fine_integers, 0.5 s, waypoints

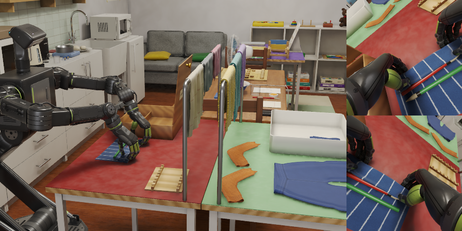R 544 -91 801, -17 14 -98, 98 7 -17, 24, tips 15 28 124, 21 67 125, 4 68 125, -12 66 122, -27 68 110. L 545 63 802, -18 -13 -98, -98 6 17, 20, tips 15 -31 124, 21 -66 125, 4 -67 125, -13 -66 122, -28 -68 110. Base. Camera 1136 -1747 1527, -22 93 -30, 97 22 -1
54448,-9078,80148,-20018,-21237,278,2431,1495,2781,12408,2076,6659,12548,395,6764,12489,-1245,6619,12153,-2717,6830,10951,54538,6289,80189,20151,-21216,-450,2006,1506,-3101,12353,2110,-6563,12516,381,-6653,12505,-1268,-6561,12181,-2775,-6771,10970,0,0,0

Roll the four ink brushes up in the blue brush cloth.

53601,-9147,81359,-19918,-21281,397,4083,1467,1924,12424,2079,7531,12531,393,7549,12492,-1247,7590,12156,-2713,7723,10951,53640,6284,81410,20144,-21218,-458,3892,1479,-1904,12411,2113,-7417,12526,379,-7451,12517,-1270,-7479,12184,-2777,-7708,10922,-6,0,-1
